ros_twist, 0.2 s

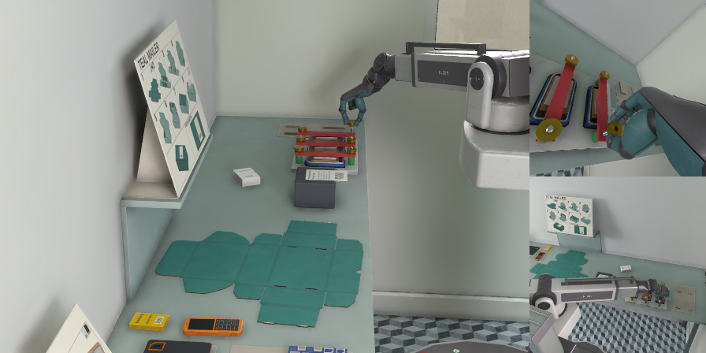R 472 -503 92, 0 -5 -100, 91 -41 2, 20, tips 15 29 122, 24 63 122, 6 66 123, -7 29 64, -17 31 56. Base. Camera 250 2149 941, 17 -91 -37, -98 -19 0

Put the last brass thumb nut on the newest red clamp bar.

twist: {linear: {x: 0.000, y: 0.003, z: -0.023}, angular: {x: 0.01, y: -0.04, z: -0.04}}
gripper: {position: 0.005}
thumb: {thumb_x: 0.000, thumb_y: 0.000, thumb_z: 0.000}
index: {index_x: 0.000, index_y: 0.000, index_z: 0.000}
middle: {middle_x: 0.000, middle_y: 0.000, middle_z: 0.000}
ring: {ring_x: 0.000, ring_y: 0.000, ring_z: 0.000}
little: {little_x: 0.000, little_y: 0.000, little_z: 0.000}
cmd_vel: {linear: {x: 0.000, y: 0.000}, angular: {z: 0.00}}
